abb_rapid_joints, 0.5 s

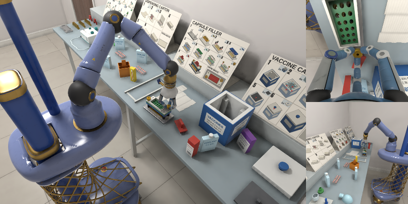R joints -30 49 -60 116 58 52 -32, 459 -117 95, 2 1 -100, 85 -53 1, 17, tips 0 -15 146, 15 9 146, -15 10 146. Torso joints 562. Base. Camera -102 -710 906, 44 57 -69, 79 -61 0
MoveAbsJ [-29.8,48.8,-60.5,115.6,57.8,51.7,-31.5], vmax, fine, tool0;
g_MoveTo 17.5;
Set_thumb [0.0,-14.9,146.0];
Set_index [14.9,8.9,146.1];
Set_middle [-15.0,9.8,146.1];
Set_torso [561.8];
Set_base [0.0,0.0,0.0];

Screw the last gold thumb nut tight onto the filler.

MoveAbsJ [-34.5,57.0,-69.2,115.4,66.1,59.8,23.7], vmax, fine, tool0;
g_MoveTo 2.7;
Set_thumb [-1.0,-0.1,138.8];
Set_index [-7.1,1.6,134.4];
Set_middle [8.1,-3.2,131.1];
